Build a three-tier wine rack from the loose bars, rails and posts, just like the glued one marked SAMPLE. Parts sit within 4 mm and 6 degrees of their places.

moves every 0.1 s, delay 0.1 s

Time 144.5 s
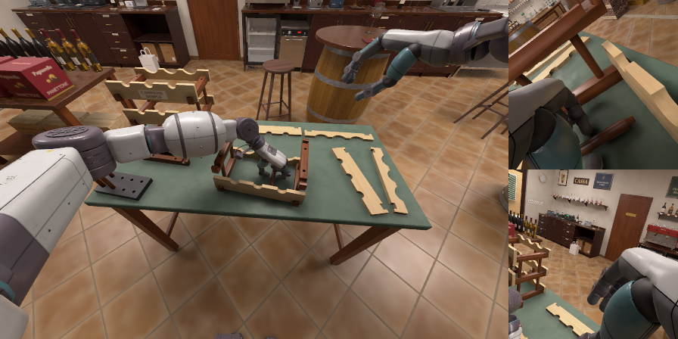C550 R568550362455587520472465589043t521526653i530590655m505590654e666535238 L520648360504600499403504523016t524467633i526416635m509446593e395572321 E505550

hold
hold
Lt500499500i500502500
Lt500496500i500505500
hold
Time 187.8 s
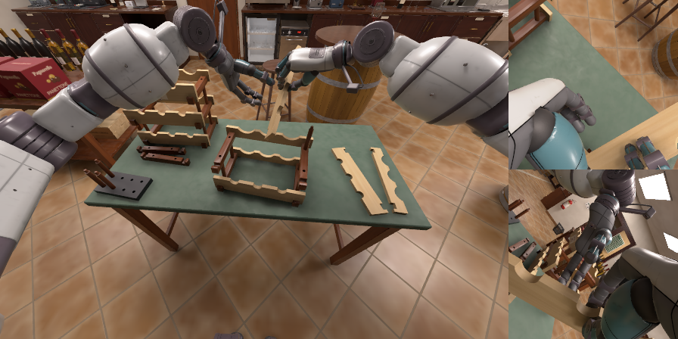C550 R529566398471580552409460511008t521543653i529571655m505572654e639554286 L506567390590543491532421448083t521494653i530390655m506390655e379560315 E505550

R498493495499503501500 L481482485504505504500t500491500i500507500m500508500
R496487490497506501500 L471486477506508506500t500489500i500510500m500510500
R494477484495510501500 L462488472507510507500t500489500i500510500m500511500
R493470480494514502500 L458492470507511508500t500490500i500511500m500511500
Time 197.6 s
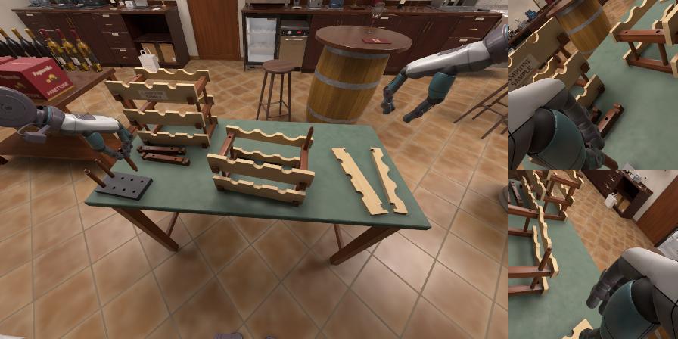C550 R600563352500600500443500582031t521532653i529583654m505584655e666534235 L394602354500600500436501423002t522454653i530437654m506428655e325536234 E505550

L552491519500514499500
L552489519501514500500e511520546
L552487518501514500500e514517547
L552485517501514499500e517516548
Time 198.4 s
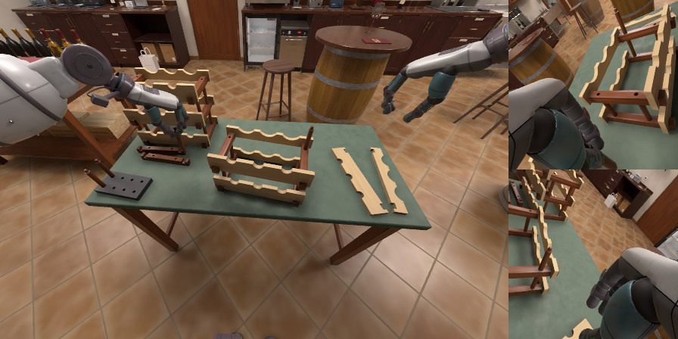C550 R600563352500600500443500582031t521532653i529583654m505584655e666534235 L440589369501600501409502458001t522454653i529436654m505428654e340550274 E505550

L550479516501513499500
L549478517500513499500
L549481517500513500500
L549486517501513500500
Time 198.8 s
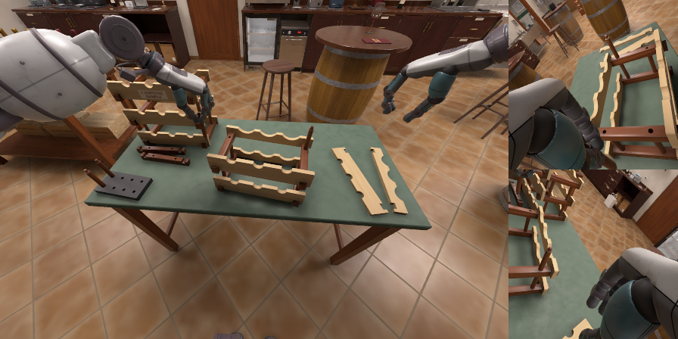C550 R600563352501600500443500582031t521532653i529583654m505584655e666534235 L461580376502600501403502477001t522454653i529436654m505428654e354552295 E505550

L545495515501512500500e535502537
L537503512501510500500e529501528
L522512508501506500500t498488496
L510516504
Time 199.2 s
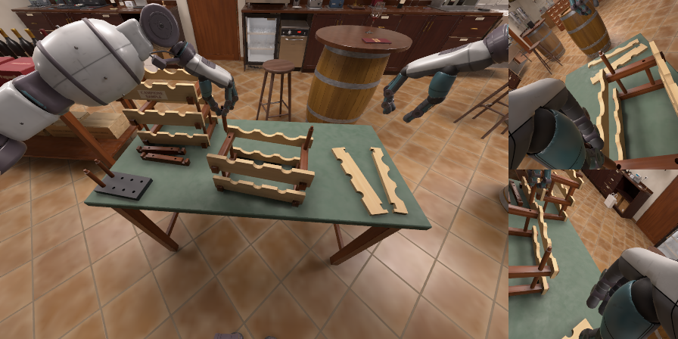C550 R600563352500600500443500582031t521532653i529583654m505584655e666534235 L474581381502600502401502489001t522454653i529436654m505428654e366554307 E505550

L502513500500501500500
hold
hold
hold
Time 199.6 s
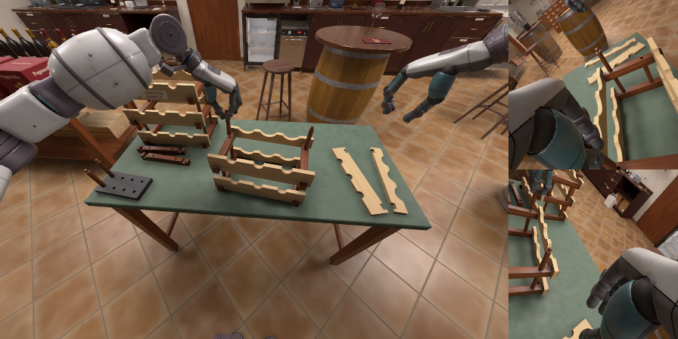C550 R600563352500600500443500582031t521532653i529583654m505584655e666534235 L475585381502600502401502490001t521454653i529437654m505428654e367555307 E505550

L500502499
L499504498
L498507498
L499508499
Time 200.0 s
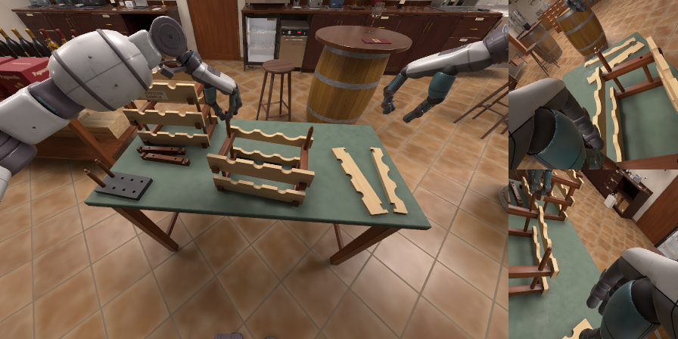C550 R600563352500600500443500582031t521532653i529583654m505584655e666534235 L475587380502600502401502490001t521454653i529437654m505428654e367556307 E505550

L500510500
L500510500
L500507500
hold
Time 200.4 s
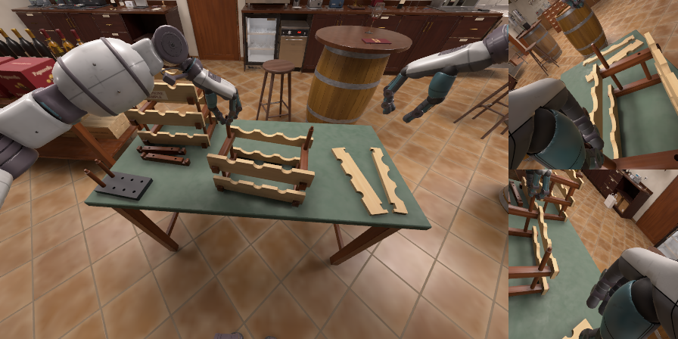C550 R600563352500600500443500582031t521532653i529583654m505584655e666534235 L475590380502600502401502490001t521454653i529437654m505428654e366558306 E505550

Lt498489496i500502499m502511495
hold
Lt498491497m501508496
L500501500t499497499i500501500m500503499
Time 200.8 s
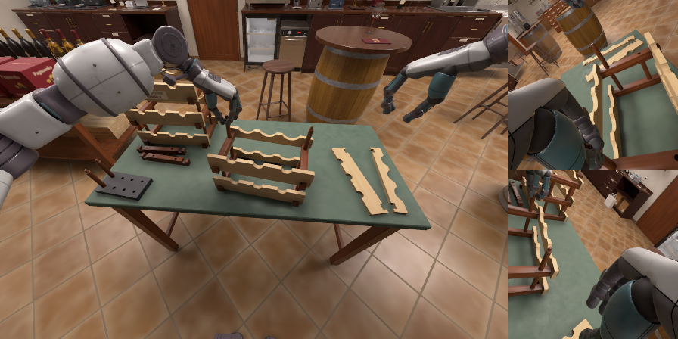C550 R600563352500600500443500582031t521532653i529583654m505584655e666534235 L475590380502600502401503490002t521455653i530437654m506428654e366558306 E505550

L500500500t500499500i500499500m499500500
Lt500501500m499500500
Li500498500m500499500
Lt500501499
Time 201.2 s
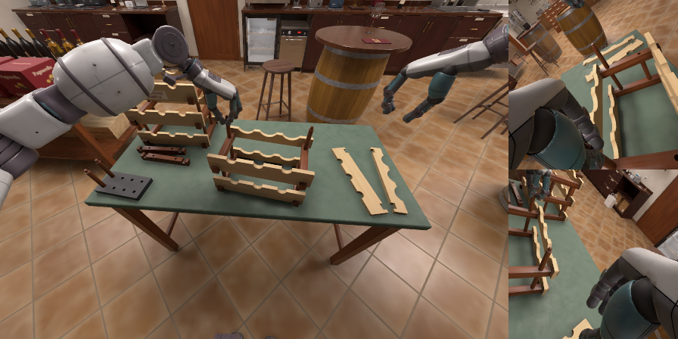C550 R600563352500600500443500582031t521532653i529583654m505584655e666534235 L475590380502600502401502490005t521456653i530435654m505426655e366558306 E505550

L500499500t500503499i500496500m500497499
L500491500t500507500i500489500m500493499
L499482500t500511501i500484501m501489500
L491474498500499500500t500512501i500484501m501489501
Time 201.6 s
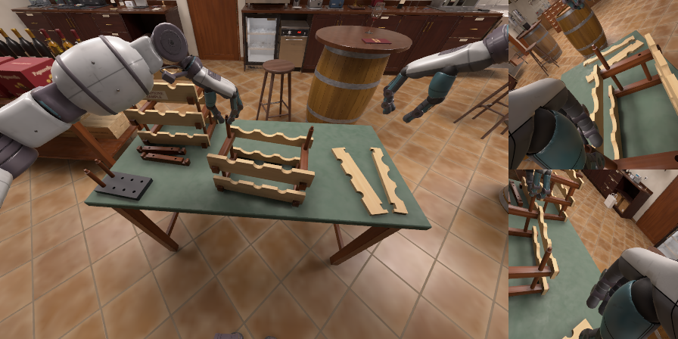C550 R600563352500600500443500582031t521532653i529583654m505584655e666534235 L474585380502600502401502490025t521465653i530422654m505417654e366557306 E505550

L481471496500497500500t500510501i500487501m501491501e487485491
L466476493500495500500m500496500e477486481
L454485491499494500500t500502500m500499500e471490473
L447495490499494500500e469495467
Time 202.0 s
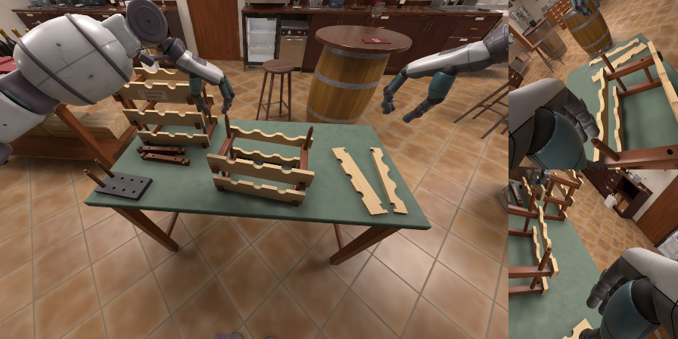C550 R600563352500600500443500582031t521532653i529583654m505584655e666534235 L461576378502600502401502483040t521472653i530412655m506411655e358551299 E505550

L447501490499494500500e469496464
L447506490499493500500e471497463
L448508490499493500500e473495463
L448508490499493500500
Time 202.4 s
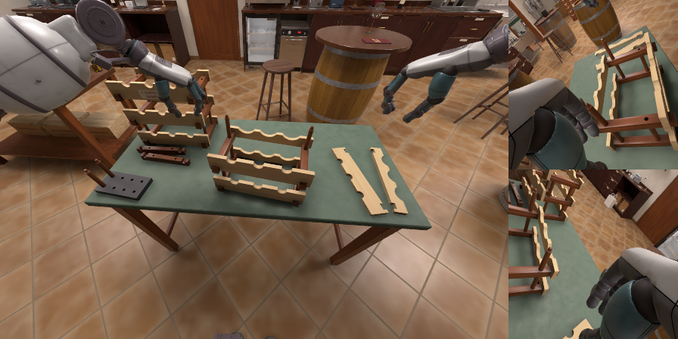C550 R600563352500600500443500582031t521532653i529583654m505584655e666534235 L439578374502600502404503473039t521471653i530412655m506412655e345549283 E505550

R500500500 L448510489499493501500
L448511490499494501500
L448511490499494500500
L448512490499493500500
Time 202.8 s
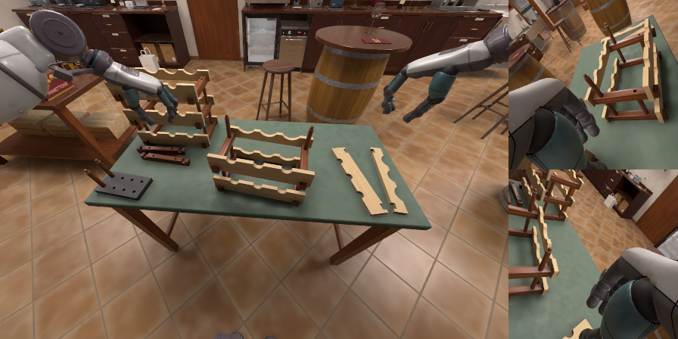C550 R600563352500600500443500582031t521532653i529583654m505584655e666534235 L417582369502600501407502464039t521471653i530412655m506412655e336547267 E505550

L448512490500493501500
L448512490500493501500
L448512490499493501500
L449514490499494501500
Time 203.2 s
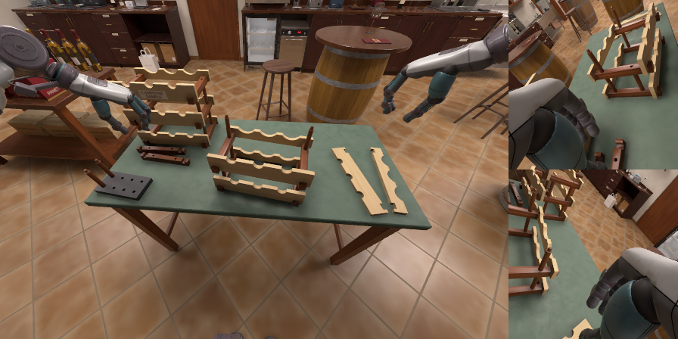C550 R600563352500600500443500582031t521532653i529583654m505584655e666534235 L392588365501600500411501454039t521471653i530412655m506412655e330543252 E505550

L450515490499494500500
L449516490500493500500
L449517490500493501500
L450519490499494501500
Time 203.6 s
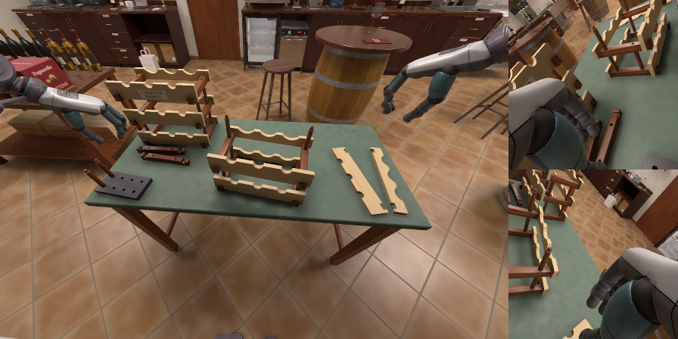C550 R600563352500600500443500582031t521532653i529583654m505584655e666534235 L372594361501600500416501446039t521471653i530412655m506412655e327539241 E505550

L453522491499494501500
L459525492500495501500
L467527493500496501500
L479525496500497501500
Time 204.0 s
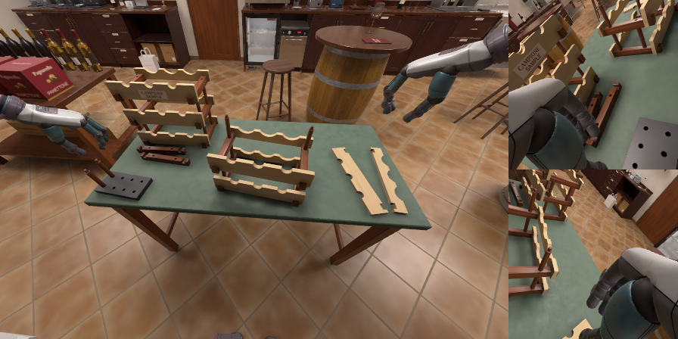C550 R600563352500600500443500582031t521532653i529583654m505584655e666534235 L354606358501600499420500439039t521471653i530412655m506412655e326536235 E505550

L490520498
L497511500
L500504500
hold
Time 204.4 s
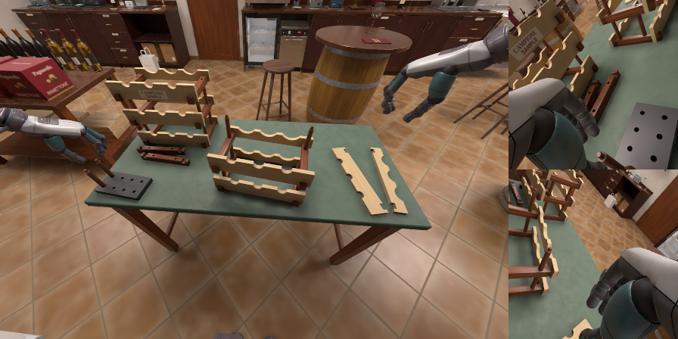C550 R600563352500600500443500582031t521532653i529583654m505584655e666534235 L352610357501600499421500439039t521471653i530412655m506412655e326536235 E505550

hold
L500506500t500498500i500503500m500502500
L500513500t500495500i500506500m500505500
L500518500i500506500m500505500
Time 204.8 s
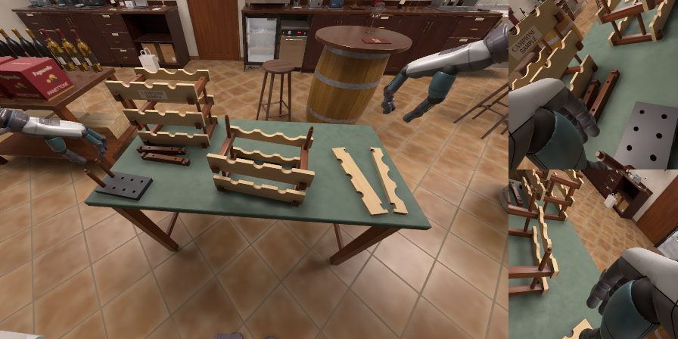C550 R600563352500600500443500582031t521532653i529583654m505584655e666534235 L352614357500600499421500439033t521469653i530416655m506415655e326537235 E505550

L500517500t500495500i500506500m500505500
L500516500t500496500i500506500m500505500
L500514500t500496500i500506500m500505500
L500509500t500496500i500507500m500506500
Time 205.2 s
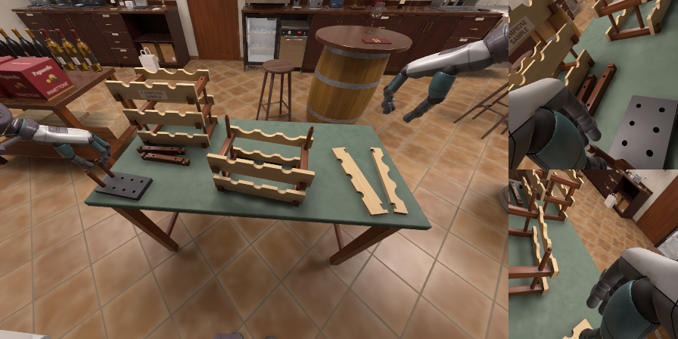C550 R600563352500600500443500582031t521532653i529583654m505584655e666534235 L352620357501600499421500439022t521464653i530423655m506420655e326538237 E505550

Lt500496500i500507500m500506500
Lt500496500i500507500m500506500
Lt500496500i500507500m500506500
Lt500496500i500507499m500506499
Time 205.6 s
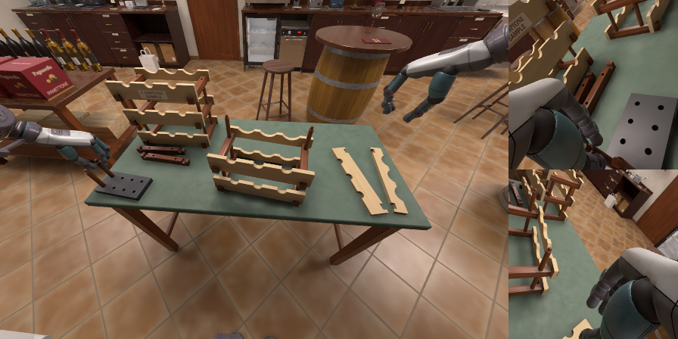C550 R600563352500600500443500582031t521532653i529583654m505584655e666534235 L352620357501600499421500439010t521459653i530431655m506428655e326538237 E505550

Lt500495500m500506499
Lt500497499m500501499
Lt501492497i500505498m500502499
Lt501487496i500508497m500504498
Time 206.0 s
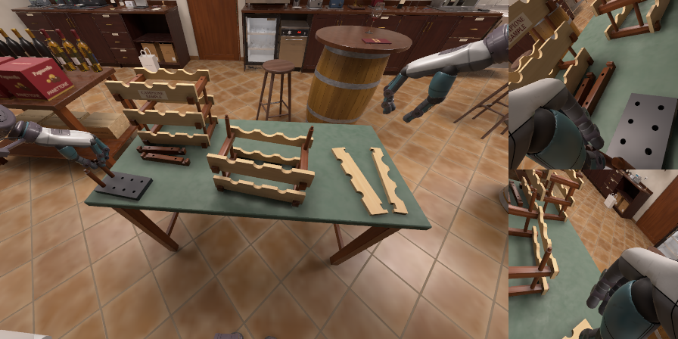C550 R600563352500600500443500582031t521532653i529583654m505584655e666534235 L352620357500600499421500439005t522458653i530435655m506429655e326538237 E505550

Lt501486496m501505498
Li499507498m501506497
L500495499m501508496
L500489499
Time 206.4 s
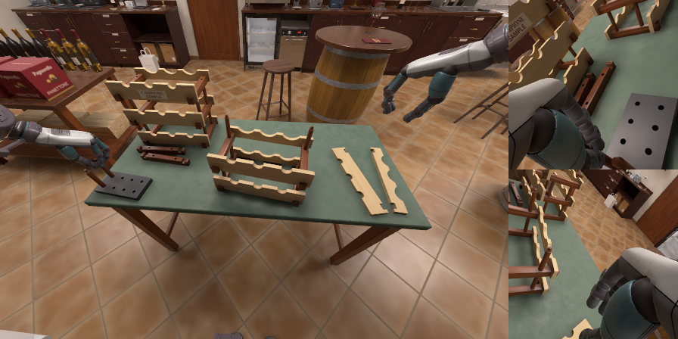C550 R600563352500600500443500582031t521532653i529583654m505584655e666534235 L352620357501600499421500439001t522455653i530439654m506429655e326538236 E505550

L501484500t500488496
L504481500m501509497
L513476500500502500500
L524473500500505500500
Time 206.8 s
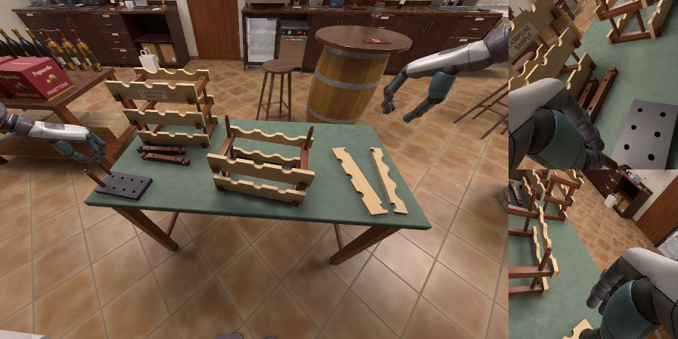C550 R600563352500600500443500582031t521532653i529583654m505584655e667534235 L356610357500600500420500440001t522455653i530439654m506429655e326537235 E505550

L537475499500507500500
L548480500500508499500
L553486500500509499500
L554490500500510499500
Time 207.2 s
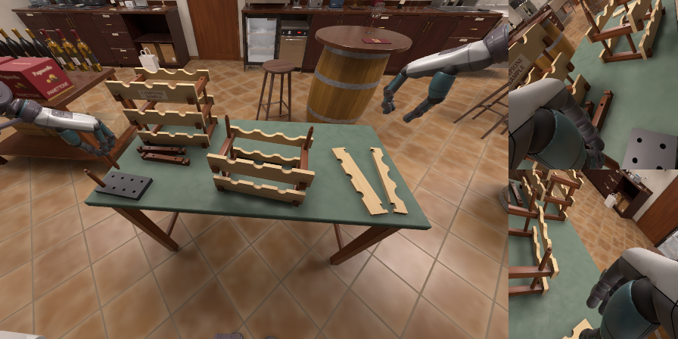C550 R600563352500600500443500582031t521532653i529583654m505584655e666534235 L373603357501600500414500449001t522455653i530439654m506429656e326538238 E505550

L554492499500510499500e503508518
L554491499500510499500e504507521
L554490500500510499500
L555490499500510499500
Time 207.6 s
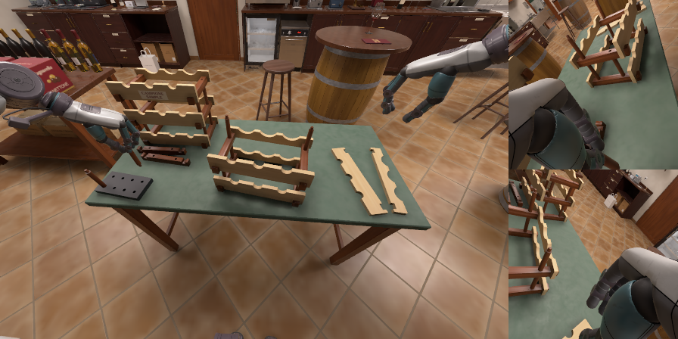C550 R600564352500600500443500582031t521532653i529583654m505584655e666534235 L399598356501600500406501465001t522455653i530439654m506429656e328542247 E505550

L553487499500509499500i500504498m500509495
L552485499500509499500
L552484499501510500500
L552483500501510500500e512507532
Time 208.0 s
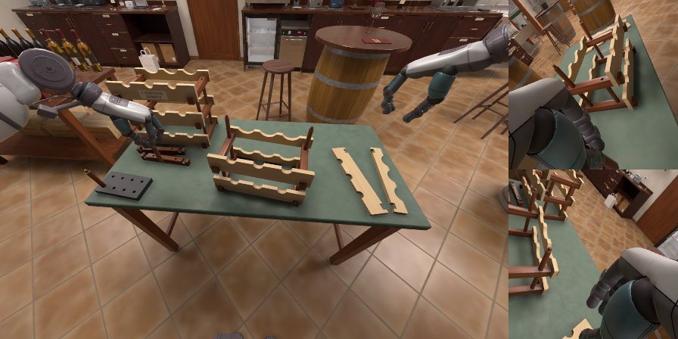C550 R600563352500600500443500582031t521532653i529583654m505584655e666534235 L422592355501600501402501478000t522455652i530439653m505430655e332547259 E505550

L552481500500509499500
L551479499500509499500
L551479499500509499500
L551479499500509499500e522504539
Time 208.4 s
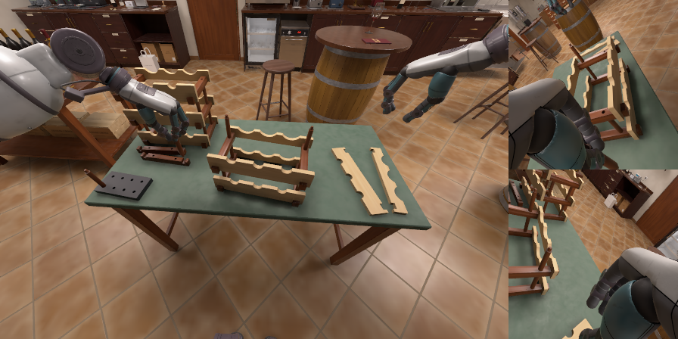C550 R600563352500600500443500582031t521532653i529583654m505584655e666534235 L441584355502600501401502490000t522455652i530439653m505430655e339550274 E505550

L552482499500509499500t499488496i500503499m502510495e524502540
L551486499500509499500
L545495499500508499500
L537504500500507499500m501509496
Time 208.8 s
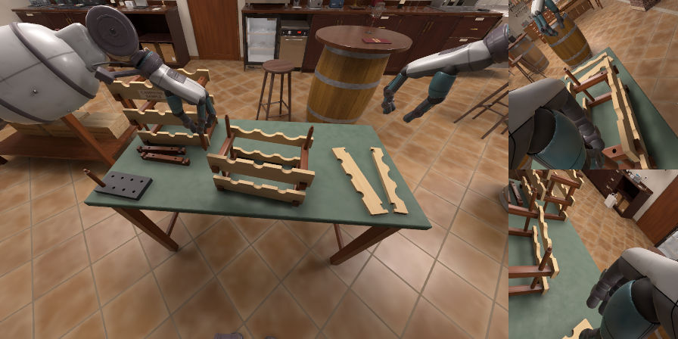C550 R600563352500600500443500582031t521532653i529583654m505584655e666534235 L462578354502600501400502503000t522455652i530439653m506429655e350551290 E505550

L522513500
L510516500501502500500
L502511499
hold
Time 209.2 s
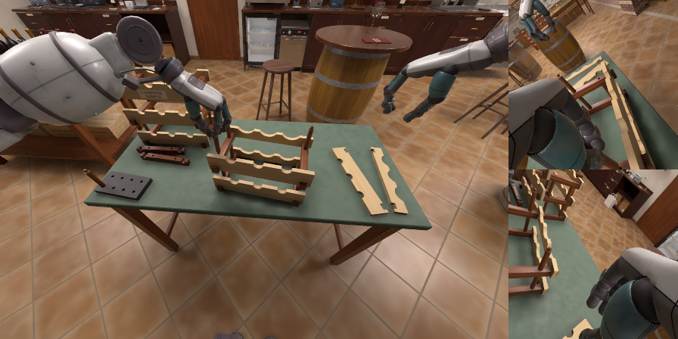C550 R600563352500600500443500582031t521532653i529583654m505584655e666534235 L468584354502600501400502507001t522455652i530439654m506429655e354555294 E505550

Li499502499m500510495
hold
L500501501
L500503501
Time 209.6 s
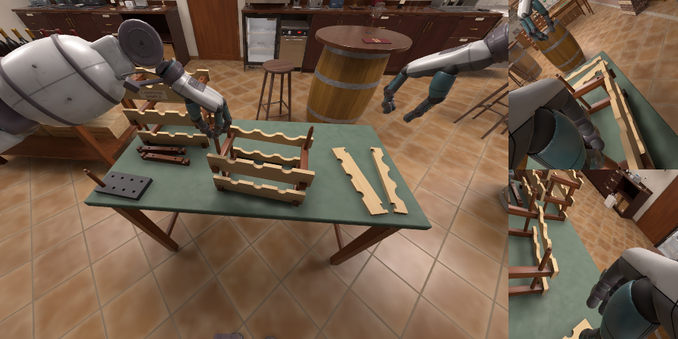C550 R600563352500600500443500582031t521532653i529583654m505584655e666534235 L468584354502600501400502507000t522455652i530438654m505429655e354555294 E505550

L501505501m502511495
L501507501
L501508501
L500510500t498489496m501510495e499500498
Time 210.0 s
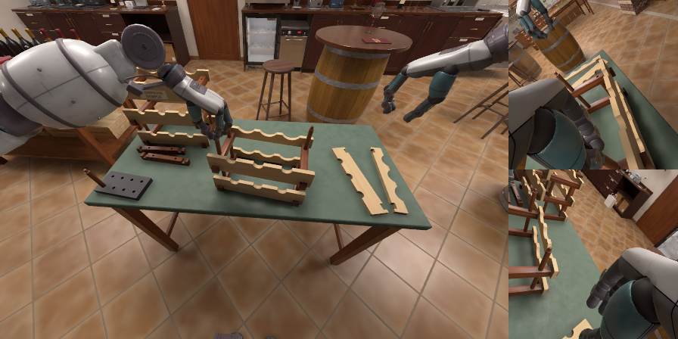C550 R600563352500600500443500582031t521532653i529583654m505584655e666534235 L468586355502600501400502507001t522455652i530439653m506429655e354556294 E505550

L500510500
L499506500
L500503499
hold
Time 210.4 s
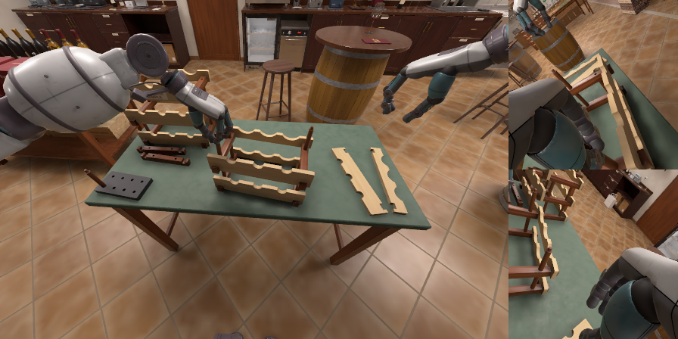C550 R600564352500600500443500582031t521532653i529583654m505584655e666534235 L469589355503600502400502507001t522455652i530439653m506429655e354556294 E505550

hold
L500501501t499491498i500501500m500508497
L500500501t500497499m500503499
Lt500501500i500499500m500499500
hold
